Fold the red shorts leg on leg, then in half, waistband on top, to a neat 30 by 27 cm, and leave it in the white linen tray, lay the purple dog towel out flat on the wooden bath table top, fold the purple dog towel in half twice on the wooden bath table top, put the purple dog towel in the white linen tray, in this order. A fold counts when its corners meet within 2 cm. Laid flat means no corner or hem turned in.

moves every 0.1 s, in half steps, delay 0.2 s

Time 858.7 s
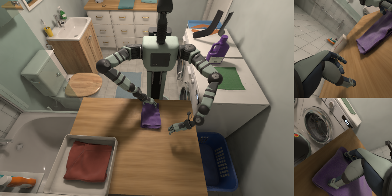C555 R507745406499600500600501495081t514494603i518591604m503589605r490590602e433647416 L545733344466594493592534517033t510500604i518439606m504469589r490439603e614668408

hold
hold
Ri500503498
Ri500503498
Ri500503498
hold
hold
hold
Rm500500501
hold
Ri501503498
Ri501503498
Ri501503498m501500500
Ri501503498
Ri500503498m500500499
Ri500504498m500500499
hold
hold
hold
hold
Ri501503498
Ri501503498m500500501
hold
hold
hold
hold
hold
Ri500503498
Ri500503498m501500500
Ri500503498
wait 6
Ri501503498
Ri501503498
Ri501503498
hold
hold
Ri500503498m499500500
Ri500503498m499500500
Ri500503498
hold
Rm501500500
Ri501503498
Ri501503498
Ri501503498
hold
hold
Ri500503498
Ri500503498
Ri500503498
hold
hold
hold
R500500504500500500500m500500501 L496498508502500498500t502499500m500488509
R498500504500500498500 L492498514502502496500t502496500m499470517
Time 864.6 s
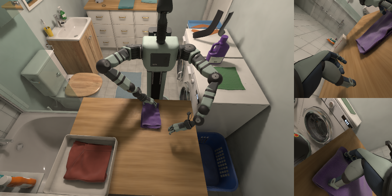C555 R507745406499600500600501495081t513494603i518591604m503590605r490590602e433647416 L545733344466594493592534517033t510500604i518439606m504469589r490439603e614668408

R498500504500500496500t501500500i501503498 L487498522500506492500t502492500
R498500502500500496500i501503498 L481498529500508488500t501490500
R498498502500500494500i501503498 L477498533502508486500t501489500
R498498502500500494500 L477498535502508486500
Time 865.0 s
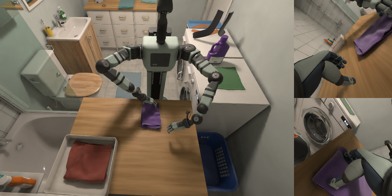C555 R507744406502600499600498495081t513494603i518591604m503590606r490590602e432647416 L543733349472596495595529514040t512493605i518439606m504440605r490439603e613665408

R500498504500500494500i499500500m500500499 L475500535502510486500t500493500
R500496502500500492500i500499500 L475502535502510484500t500493499i500503499m500502499
R498496502500500492500 L475502533502510484500t500497500i500499500m500500499
R498496502500500492500 L475502533502510484500i500499500
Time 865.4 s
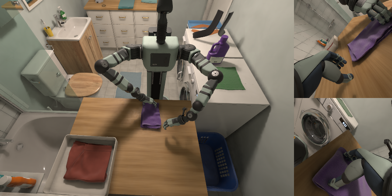C555 R507744406507600499600493495081t514494603i518589604m503590605r490590602e429649418 L538734356482598498598518508031t513484604i518440606m503439605r490439603e610659406

R498494502500500492500e484514510 L475502531500510486500m500499500
R498494502500500490500 L475504531500508486500
R498494502500500488500i500503499 L475510529500508484500
R498494502498500488500 L477518529500508484500
